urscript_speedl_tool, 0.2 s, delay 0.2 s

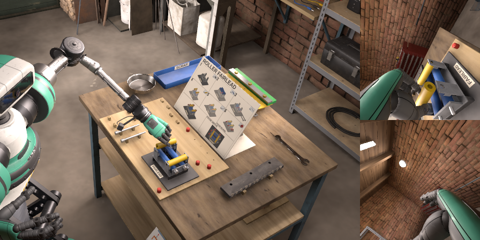R -253 843 634, 73 -12 68, 67 -11 -74, 96, tips 15 -12 123, 21 106 124, 4 106 125, -13 107 122, -28 104 102. L 47 1294 1324, 53 83 15, -55 20 81, 10, tips 15 -29 124, 15 -62 126, 7 -45 63, -10 -43 56, -22 -42 51. Base. Camera 1417, 5 66 75, 100 -8 0

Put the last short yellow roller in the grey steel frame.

speedl(in_tool([0.000, 0.000, 0.000, 0.00, 0.00, 0.00]), a=5) # right
rq_move(0) # right
set_thumb([0.000, 0.000, 0.000]) # right
set_index([0.000, 0.000, 0.000]) # right
set_middle([0.000, 0.000, 0.000]) # right
set_ring([0.000, 0.000, 0.000]) # right
set_little([0.000, 0.000, 0.000]) # right
speedl(in_tool([0.022, 0.005, 0.027, 0.03, -0.15, 0.06]), a=5) # left
rq_move(255) # left
set_thumb([0.000, 0.000, 0.000]) # left
set_index([0.000, 0.000, 0.000]) # left
set_middle([0.000, 0.000, 0.000]) # left
set_ring([0.000, 0.000, 0.000]) # left
set_little([0.000, 0.000, 0.000]) # left
set_base([0.000, 0.000, 0.00])
